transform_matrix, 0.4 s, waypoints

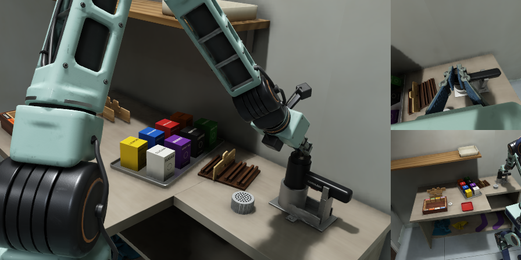R 636 -84 171, 79 -10 -60, -13 -99 0, 10. Base. Camera -168 -334 556, 75 52 -41, 59 -81 5
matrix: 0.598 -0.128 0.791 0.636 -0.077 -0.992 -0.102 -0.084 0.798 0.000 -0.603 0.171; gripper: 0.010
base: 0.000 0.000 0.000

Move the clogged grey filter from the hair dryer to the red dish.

matrix: 0.599 -0.127 0.791 0.636 -0.077 -0.992 -0.101 -0.084 0.797 0.000 -0.604 0.175; gripper: 0.000
